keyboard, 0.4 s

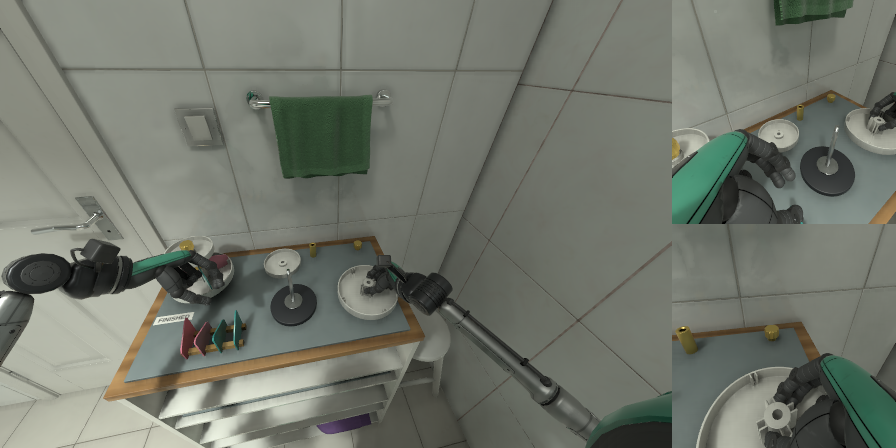R 99 508 402, -54 82 19, 32 -1 95, 24, tips 15 26 124, 23 64 125, 6 65 125, -10 40 64, -21 39 57. L -249 380 282, 56 82 -8, -14 0 -99, 24, tips 15 -27 124, 23 -66 125, 7 -67 125, -10 -40 66, -21 -39 60. Base. Camera 554, 1 60 80, 100 -1 0

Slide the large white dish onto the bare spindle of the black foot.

R> a4 r30 s1 x15 middle 0 -1 0 ring 0 0 -4 little 0 1 -3 L> x1
